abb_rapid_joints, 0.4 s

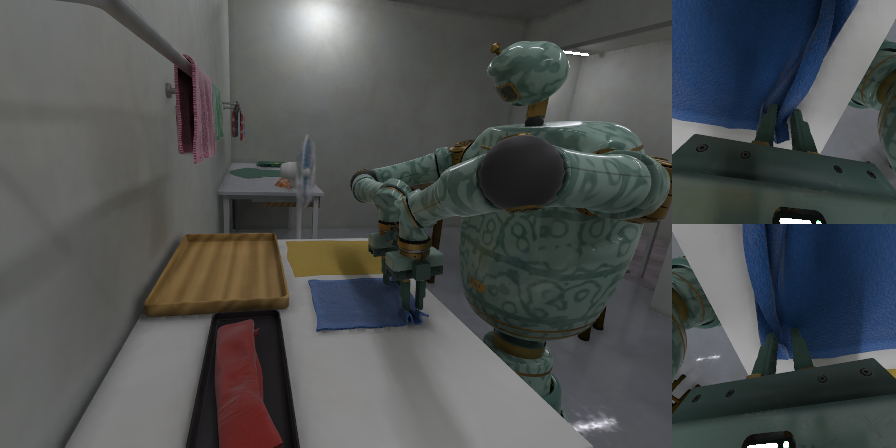R joints 79 29 -86 121 115 -115 39, 349 -74 25, -9 1 -100, 100 1 -9, 20. L joints 107 21 -114 118 114 -79 27, 355 61 26, -9 -1 -100, -100 -1 9, 20. Torso joints 298. Base. Camera 693 702 386, -23 -94 -26, -97 22 6
T_ROB_R: MoveAbsJ [78.7,28.6,-85.7,121.4,115.1,-114.7,39.5], vmax, fine, tool0;
T_ROB_R: g_MoveTo 19.8;
T_ROB_L: MoveAbsJ [106.6,21.2,-114.5,118.4,113.9,-78.5,27.1], vmax, fine, tool0;
T_ROB_L: g_MoveTo 20.2;
Set_torso [297.7];
Set_base [0.0,0.0,0.0];

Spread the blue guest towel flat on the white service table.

T_ROB_R: MoveAbsJ [81.1,28.8,-87.1,127.3,108.1,-116.0,45.4], vmax, fine, tool0;
T_ROB_L: MoveAbsJ [110.1,20.6,-115.6,124.3,104.2,-78.6,36.8], vmax, fine, tool0;
Set_base [0.0,-0.1,0.0];
